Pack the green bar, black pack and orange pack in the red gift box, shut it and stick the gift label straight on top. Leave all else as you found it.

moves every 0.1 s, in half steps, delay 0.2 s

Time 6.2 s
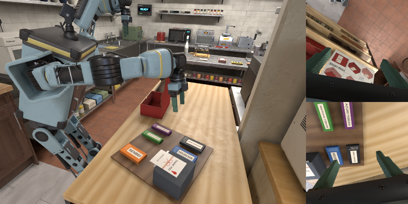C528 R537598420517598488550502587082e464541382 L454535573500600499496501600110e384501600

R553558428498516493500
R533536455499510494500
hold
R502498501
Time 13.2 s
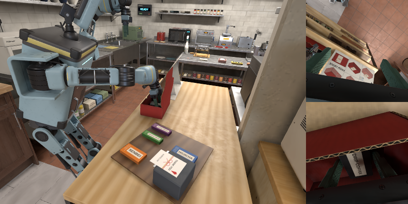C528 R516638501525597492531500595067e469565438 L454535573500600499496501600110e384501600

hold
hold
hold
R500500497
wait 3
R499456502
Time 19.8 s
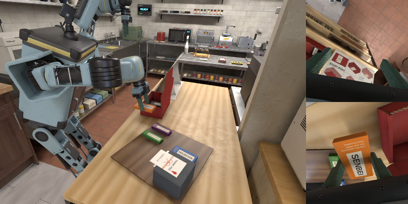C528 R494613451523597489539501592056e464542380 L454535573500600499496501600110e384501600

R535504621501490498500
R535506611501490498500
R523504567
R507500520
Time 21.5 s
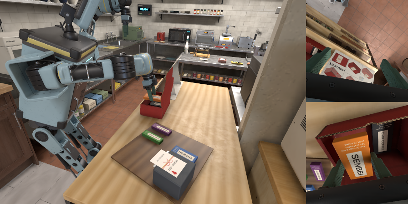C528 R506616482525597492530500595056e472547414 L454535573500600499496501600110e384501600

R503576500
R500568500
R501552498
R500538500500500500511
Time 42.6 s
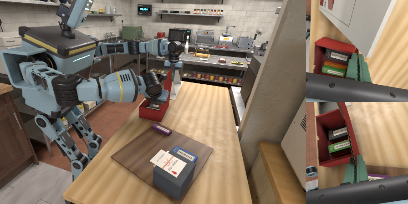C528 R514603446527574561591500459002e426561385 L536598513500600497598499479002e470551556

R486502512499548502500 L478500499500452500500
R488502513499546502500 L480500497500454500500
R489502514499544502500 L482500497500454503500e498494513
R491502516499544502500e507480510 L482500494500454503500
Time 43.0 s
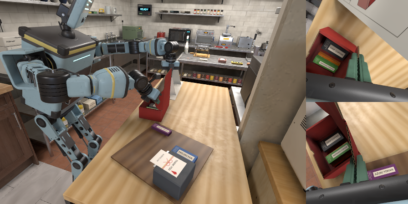C528 R510603448547574548571500430002e420554379 L531598513501600497599499515002e471552564

R494502515499548502500 L482500491500452500500
R495504516497550500500 L480502490500450500500
R494502518498550499500 L481500489498450499500
R493504520498550493500 L478504489496450495500
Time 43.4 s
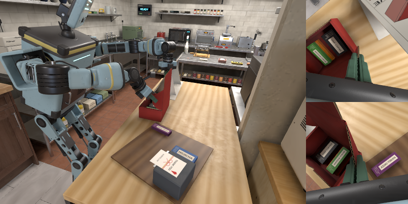C528 R508603451561574529543500410002e421548381 L527598511502600497587499548002e470551567

R492508521495552486500 L474508491494450488500e496500539
R491508523496550482500e544502558 L472510491491450486500e495500541
R492510524497550480500e547502567 L473512490489450484500e495504534
R496510522500550480500e545514570 L477512488486452485500e496506529
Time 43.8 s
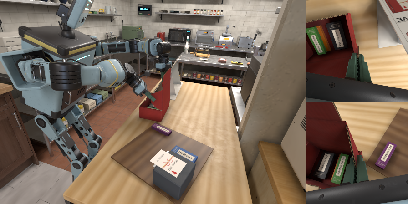C528 R506604456571570503506498400002e428549389 L522598509509599496563497578002e470552572

R496510519500548480500e542524571 L481514486485454487500
R492512514498534476500e530526557 L482516491486466482500
R488518509493514470500e518528536 L480522503487484471500
R485522507486504465500e515516533 L478528509488496466500
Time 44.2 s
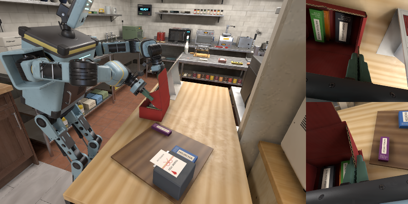C528 R504606461577558476469501405002e437551404 L517601506524597492531500595002e469553579

R485526504484502464500e519502549 L478532509487498463500
R488524503486502465500e518502553 L480532510489500464500
R488524503488502466500e519502566 L484532508489500467500
R490524503488502466500e519494581 L488532506488498469500
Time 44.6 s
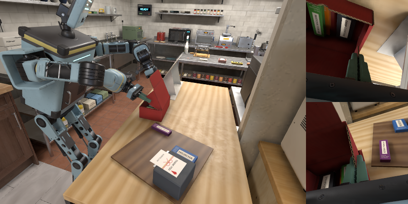C528 R501610462588534468465504407002e441555413 L512606506548586485525503597002e466557590

R493522502488502469500e516498586 L491530506490498470514
R494514501491502478500e509504562 L494522505494500481500
R498504499497502490500e503502527 L498510503498500493500
R500500497500502497500 L500504500
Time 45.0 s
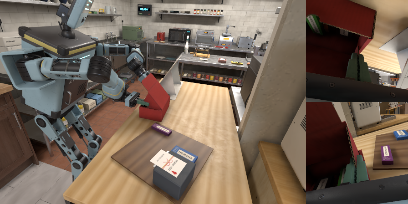C528 R499616463594508466466505406002e445555429 L509613507569569478526505596002e463564596

hold
hold
hold
L489488504502502501500
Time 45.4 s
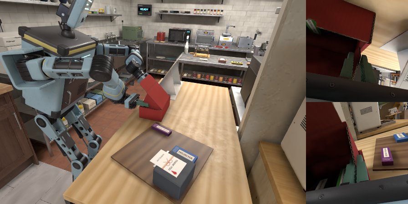C528 R499616463594504465465505406002e445554432 L508614508571566477526505596016e463566597

L472470511503504502500
L472462524509516504500
L487464535518532509500
L500464537524542511500
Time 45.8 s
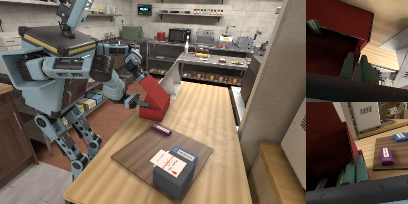C528 R499616463594504465465505406002e445554432 L506611509570567477528504596016e462564599

L502464534526546512500
L499460524525548513500
L501452513525548513500e491454506
L499448504528548513500e500450490
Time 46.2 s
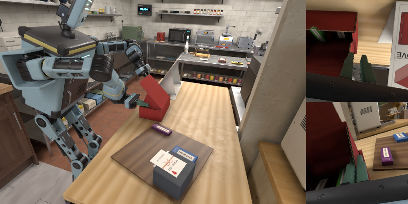C528 R499616463594504465465505406002e445555432 L504603517557577470554492584016e456555609

L500446497528548513500
L499444494526548512500
L498446493526548512500
L501452486526548512500
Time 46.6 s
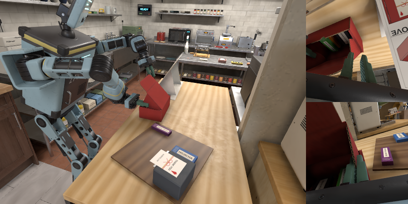C528 R499616463594504465465505406002e445554432 L504591518538587469581485556016e456546608

L503460472526546512540
L504472451526546512540
L508486429529548511540
L508500414527546510540e528480367
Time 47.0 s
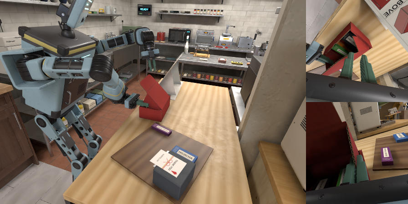C528 R499616463594504465465505406002e445555432 L504581515519595477597486521019e460539597

L509508407524544511537e519490360
R500500500 L508520404521536508500e508502357
L506538398515528506500e500518358
L503534422509518502500e495518399
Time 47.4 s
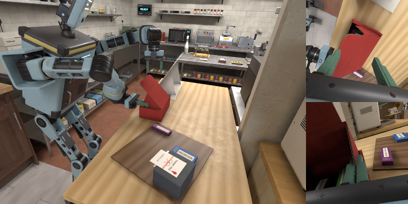C528 R499616463594504465465505406002e445555432 L506580497504600493598495483077e467536569

L502518467
hold
L502500504
hold
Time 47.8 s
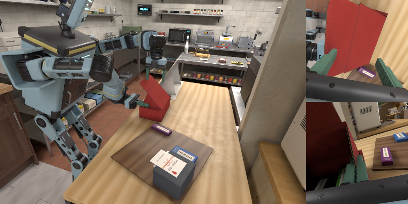C528 R499617463594504465465505406002e445555432 L507586481500600501595500469085e467539547

hold
hold
L501500498
hold
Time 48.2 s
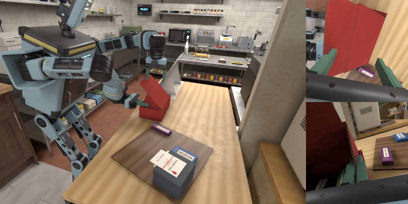C528 R499616463594504465465505406002e445555432 L507586481501600500595499469085e467539548

hold
hold
L488516506500502500500
L474534511500504500500
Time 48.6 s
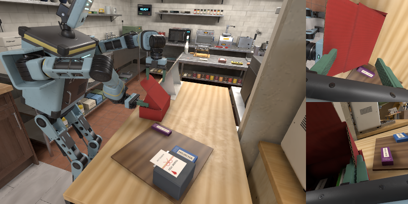C528 R499616463594504465465505406002e445555432 L507586481501600500595499469085e467539547

L474544511
R501500498 L481546509
L491552506
L502556501
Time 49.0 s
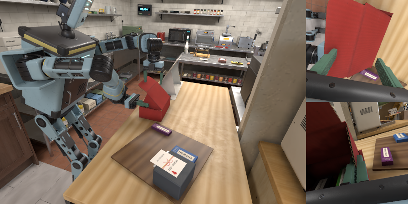C528 R499617463594503465465505406002e445555433 L503591482501600500595499468085e468541552

L511554498e504522495
R500498500 L521550495501502498485e501520488
L525544493e500522483
L525538493e500520483
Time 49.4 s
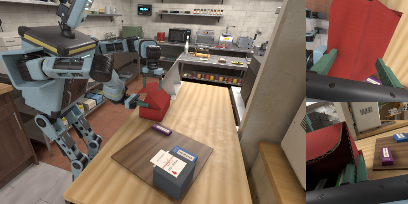C528 R499617463594503465465505406002e445555433 L503602483500600500595500468085e469546553

L515524496
R499498502501498498514 L507512498
hold
L503502500
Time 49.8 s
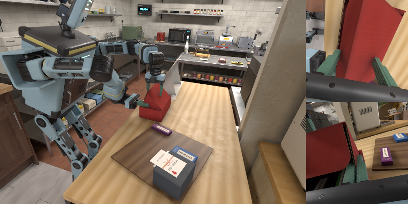C528 R499617463593504465464504407002e445555432 L507609482500600500594500467071e470550550

hold
R496502502
R471500513
R443498523502500504500
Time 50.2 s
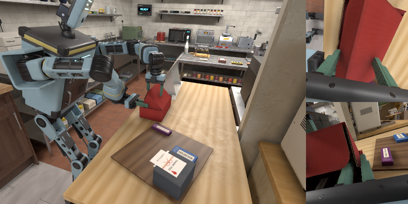C528 R499616463594503465465505406016e445555432 L507609482500600500594500467071e470550550

R430496528507500520500
R432490522511500536519e495456484 L503504500500498497490
R446470490512494538500e483422455 L503506500496498492500
R460450456508486536500 L500508500495500486490
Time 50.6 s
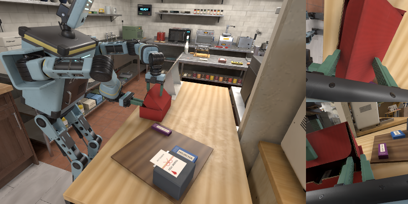C528 R488616467593510466465505406016e445554432 L507609482501600500594500467071e470550550

R471438431506482532500 L501512498493500482490
R475434419506480529500 L502516497493500480495
R475432417504478528500e386402361 L500520500492500477500
R476436425503480527500e373414376 L496524502490500473500
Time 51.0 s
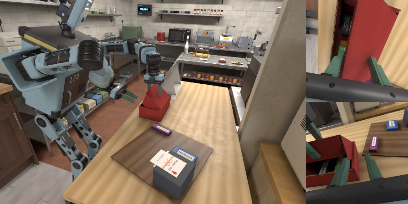C528 R479606459590537475473501404035e438535415 L507610481510599496594489467053e470549554

R485460457503488517500 L495526504490500473500
R495486486 L495524504491500476500
L498518503495500486500
R503500500500500500500
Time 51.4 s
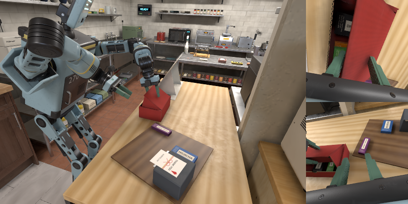C528 R474593444584552489486500401035e416519390 L506614481531595490589468469051e470549562

L502506501
R501500498
hold
hold
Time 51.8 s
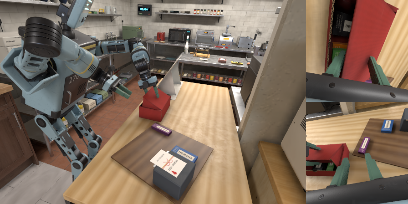C528 R474593444584553489487500401035e415519389 L506615482537592487587461469050e470549563

hold
R503500502
hold
hold
hold
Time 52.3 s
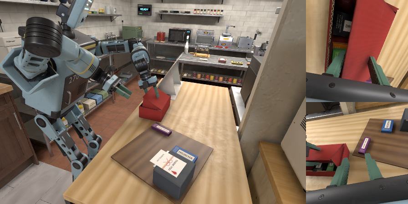C528 R474593444584553489487500401035e415519389 L506615482537592487587461469050e470549563

L495500504509498524513
L487496508517500545527
L482494507516500549500
L481496506515500543518
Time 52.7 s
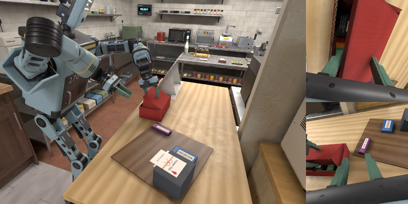C528 R474593445584553489487500401035e415519389 L505615482526596491591473469066e470549562

L478506506514500535500e497512463
L478514506510500527500e499512472
L484524505507500518500e499516484
L492528504e500514493
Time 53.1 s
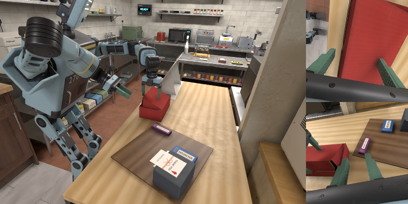C528 R474593444584553489487500401035e415519389 L501614483498600501595502467092e470551554

L496530502
L499526502
L499518502
L499506502
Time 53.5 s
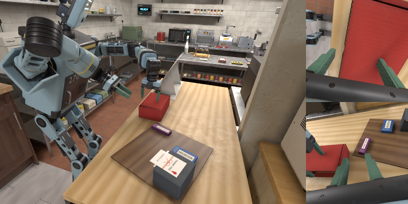C528 R474593445584553489487500401035e415519389 L499619484493600502594507468092e470554552

R501502498 L496474502502500501500
L495438506500500497500
L497420520498500493500
L501426543496500489460e497452558
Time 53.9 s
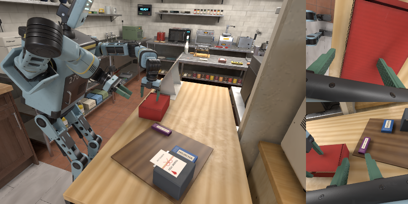C528 R475594444584553489487500401035e415519389 L499616484494600503594507468092e470554553

L509438569493500485460e494454585
L517444592493500480460
L518448603492500477466
L517446605491500476500
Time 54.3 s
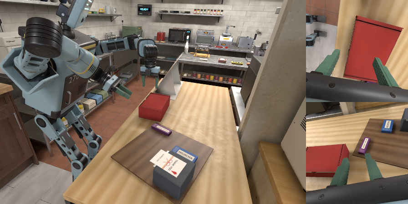C528 R474593444584553489487500401035e415519389 L500600496504600499594495468066e469543566

L517448605491500478500e461482613
L516452596493500480500e457488602
L512470558497500488500e472492559
L503492520e491500518
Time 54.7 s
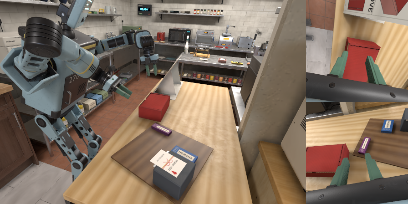C528 R474593444584553489487500401035e415519389 L504588519523597492592476469040e462539592

R501500498 L501500498
L501502498500500500500
hold
hold
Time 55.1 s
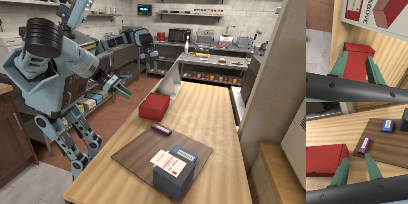C528 R474593444584553489487500401035e415519389 L505586524526596491591473469040e459538600

hold
hold
R515504459483492510500e473512463
R532506419466486519500e451528434
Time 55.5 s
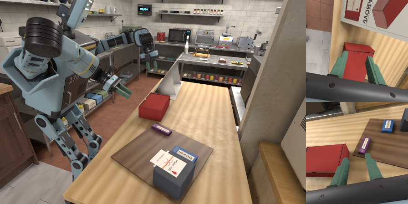C528 R474593444584553489487500401035e415519389 L505586524526596491591472469040e458538600

R535508402461482523500e445540430 L500500497
R534508403461482523500e453540443
R534506406459482522500e462540454
R536506407458482524500e472540464
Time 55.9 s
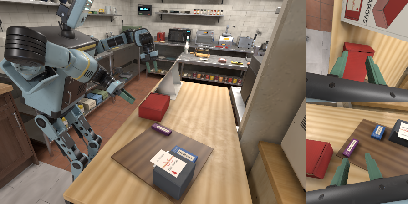C528 R481595428578560484499475403035e407524378 L505586524526596491591472469040e458538600

R537506406458482524500e477542468
R536506404459482522500e483540475
R534504406459482522500e492534484
R534506406461482523500e499522492
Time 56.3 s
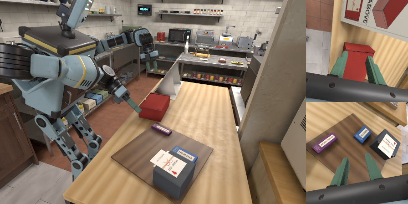C528 R490596407571565474518447417035e401533369 L505586524526596491591472469040e458538600

R534504406461482523500e502514497
R537500406459482522500e507508500
R536506404458482524500e515508503
R534500411460482520500e513516502 Le498500499
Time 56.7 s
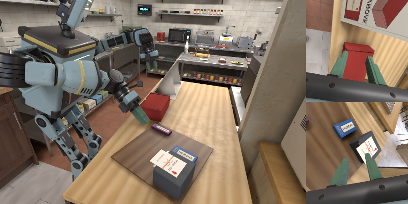C528 R499597386565567463538430440035e400538367 L505586524526596491591472469040e458538600

R519500447476490512500e506514499
R506500482e503506500 Le498494499
hold
hold
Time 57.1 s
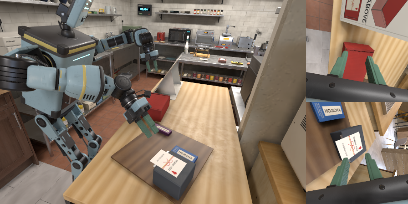C528 R505598371561565454552424461035e402541368 L505586524526596491591472469040e458538600

hold
hold
R501534498493498490500
R501566496484498481500
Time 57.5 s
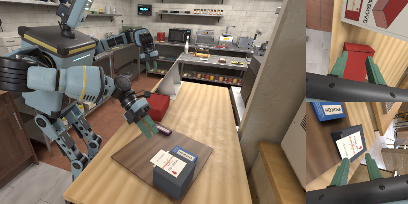C528 R505597371561564454551423461035e402542368 L505586524526596491591472469040e458538600

R499582494481500479500
R502570497484500478500
R509552494489498484500
R518530486493498490500
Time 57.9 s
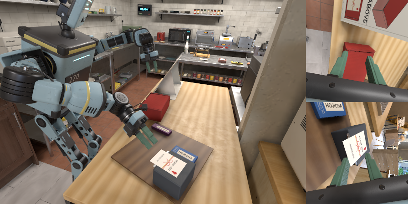C528 R505611371569551448541414470035e404549367 L505586524526596491591472469040e458538600

R524514481
R527508480500500500465e517500510
R516498489
R501494498500500500500
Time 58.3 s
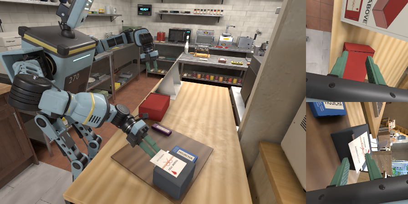C528 R509617368573544447535410474035e407556368 L505586524526596491591472469040e458538600

hold
hold
hold
R504488498 L518522466502500504460
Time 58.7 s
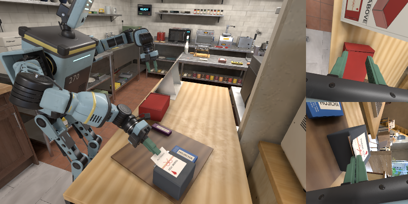C528 R510616367573544447535410474000e408555369 L505586524526596491591472469040e458538600

R509470494 L535542432504500511500
R514454488 L542550416506500512500
R511446488 L542548419504498511500
R506432495e493466500 L541548421503498510500
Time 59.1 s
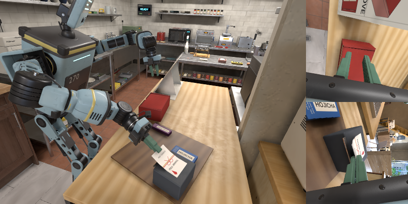C528 R512612366573544447535410474000e408554369 L510592515521598493592478468019e463540591

R501426506e490462500 L536546427503498510500
R496444539502496501500e493466502 L522528454
R490470577502492501500 L507508483
R485490608500492503500
